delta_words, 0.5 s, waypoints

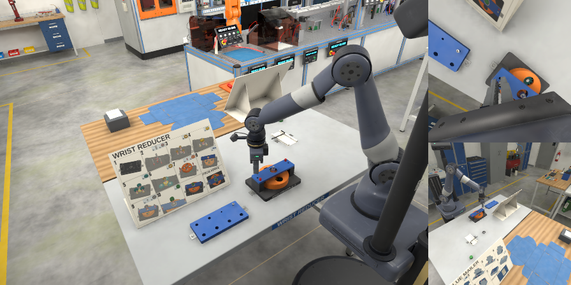R 108 718 857, 0 100 0, 7 0 100, 9. Base. Camera 834, -4 56 83, 100 8 0

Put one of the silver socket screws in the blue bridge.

R right 2 down 11 near 1 tipaway 0 close 9 B500500500
